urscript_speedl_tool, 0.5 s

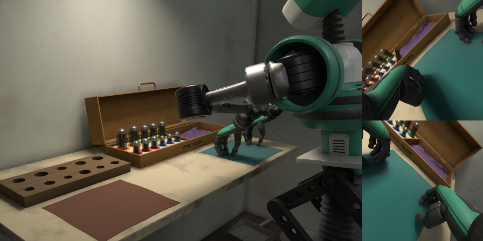R 324 413 1483, -1 100 -1, -88 0 47, 26, tips 15 27 124, 21 68 125, 4 68 125, -13 70 122, -28 72 109. L 200 415 1329, 0 100 0, 66 0 -75, 14, tips 16 -36 122, 21 -64 124, 4 -67 124, -13 -67 122, -28 -70 109. Base. Camera 1209, 0 21 98, 100 -2 0

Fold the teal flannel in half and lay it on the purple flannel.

speedl(in_tool([0.000, 0.000, -0.007, 0.01, 0.00, 0.00]), a=5) # right
rq_move(109) # right
set_thumb([-0.001, -0.033, 0.002]) # right
set_index([0.000, 0.031, 0.001]) # right
set_middle([0.000, 0.031, 0.001]) # right
set_ring([0.000, 0.026, 0.000]) # right
set_little([0.001, 0.028, 0.000]) # right
speedl(in_tool([-0.001, 0.000, -0.006, 0.00, 0.00, 0.00]), a=5) # left
rq_move(105) # left
set_thumb([0.000, 0.030, 0.000]) # left
set_index([0.000, -0.031, 0.000]) # left
set_middle([0.000, -0.031, -0.001]) # left
set_ring([0.000, -0.027, 0.000]) # left
set_little([0.002, -0.024, 0.000]) # left
set_base([0.000, 0.000, 0.000])
